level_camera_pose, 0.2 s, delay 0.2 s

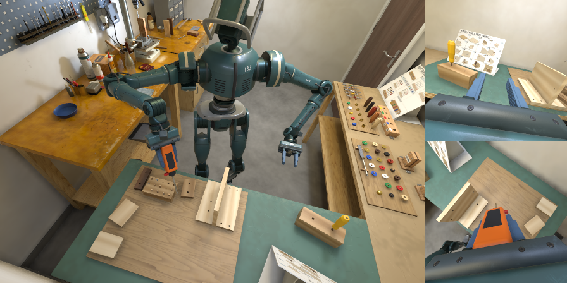R -131 634 468, 19 89 -42, -83 -8 -56, 42. L 422 810 612, -26 2 -96, -97 1 26, 46. Base. Camera 978, 4 74 67, 100 -5 0
R467658367519589458417492444042 L605702403474502404403501526046 B500500500

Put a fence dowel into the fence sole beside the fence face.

R467658367519589458417492444032 L606703403474502403403501526046 B501499495
